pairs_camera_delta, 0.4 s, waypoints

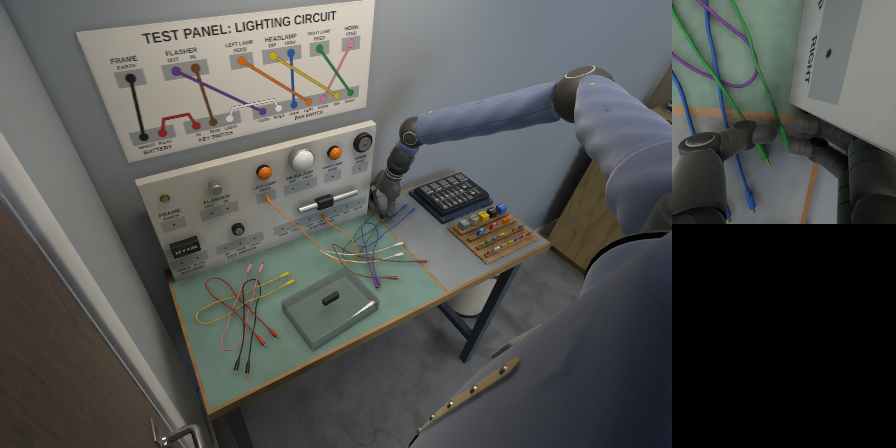R 145 -53 1396, -24 61 75, -54 -73 42, 13, tips 0 -19 159, 15 18 160, -15 15 158. Base. Camera 912, 3 -74 -68

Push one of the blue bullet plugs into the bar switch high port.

position x=-4 y=+4 z=+10 rotation rx=-3.1 ry=+0.2 rz=-2.0 grip=-8 thumb thumb_x=+0 thumb_y=+5 thumb_z=+0 index index_x=+0 index_y=-5 index_z=+0 middle middle_x=+0 middle_y=-1 middle_z=+3 | base forward=+0 left=+0 turn_left=+0.0
